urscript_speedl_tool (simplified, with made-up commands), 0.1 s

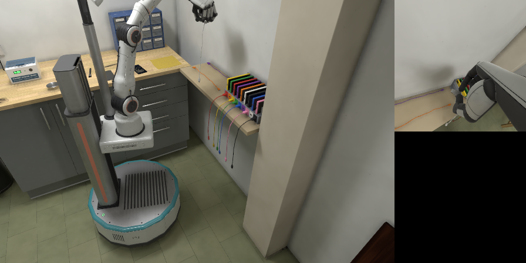R 46 436 1582, 10 99 14, 94 -5 -34, 1, tips 25 50 155, 26 81 157, 9 64 89, -15 61 80, -31 59 72. Base. Camera 1728, -1 61 79, 100 1 0

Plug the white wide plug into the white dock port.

speedl(in_tool([-0.235, 0.115, -0.026, -0.11, -0.01, 0.53]), a=5)
rq_move(254)
set_thumb([0.000, 0.000, 0.000])
set_index([0.000, 0.000, 0.000])
set_middle([0.000, 0.000, 0.000])
set_ring([0.000, 0.000, 0.000])
set_little([0.000, 0.000, 0.000])
set_base([0.000, 0.000, 0.00])
